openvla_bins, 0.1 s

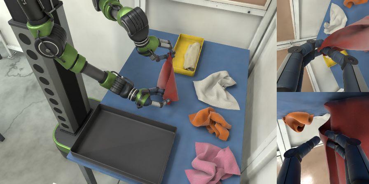R 132 27 1047, 95 2 30, -19 -74 65, 11, tips 0 -15 145, 12 13 147, -12 14 147. L 133 -156 923, 83 21 53, -53 60 60, 0, tips 0 4 142, 12 -6 145, -12 -6 145. Base. Camera 892, 0 -66 -75

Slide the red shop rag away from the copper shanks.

128 128 128 128 128 128 3 128 129 128 128 127 128 128 127 128 128 128 128 128 128 128 0 128 128 128 128 128 128 128 128 128 128 128 128
